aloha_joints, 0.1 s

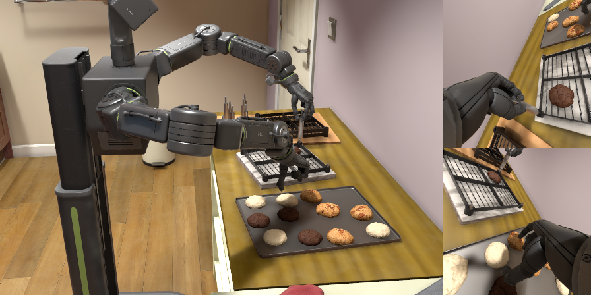R joints 108 55 -121 113 79 -35 23, 515 -167 926, 0 0 -100, 76 65 1, 42, tips 13 2 100, 13 77 100, 5 37 62, -8 34 55, -17 33 50. L joints 110 49 -116 93 97 -42 10, 598 198 988, 0 0 -100, -83 55 0, 9, tips 13 -28 104, 19 -48 105, 5 -52 105, -8 -36 47, -18 -35 43. Torso joints 689. Camera 319 -1362 1551, 0 92 -39, 100 -1 -1
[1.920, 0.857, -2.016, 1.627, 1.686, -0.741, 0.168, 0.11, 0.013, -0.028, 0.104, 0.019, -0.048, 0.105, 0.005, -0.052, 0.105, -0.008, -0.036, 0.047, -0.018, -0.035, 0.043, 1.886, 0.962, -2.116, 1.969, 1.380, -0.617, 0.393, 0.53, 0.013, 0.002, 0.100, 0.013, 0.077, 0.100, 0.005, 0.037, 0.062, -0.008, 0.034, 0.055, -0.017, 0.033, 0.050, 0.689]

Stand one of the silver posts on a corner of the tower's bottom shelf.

[1.918, 0.858, -2.018, 1.628, 1.681, -0.737, 0.171, 0.00, 0.011, -0.036, 0.101, 0.019, -0.046, 0.105, 0.005, -0.045, 0.102, -0.009, -0.036, 0.046, -0.018, -0.034, 0.043, 1.884, 1.104, -2.166, 1.973, 1.418, -0.592, 0.239, 0.53, 0.013, 0.002, 0.099, 0.013, 0.077, 0.100, 0.005, 0.037, 0.061, -0.008, 0.034, 0.056, -0.018, 0.033, 0.049, 0.691]
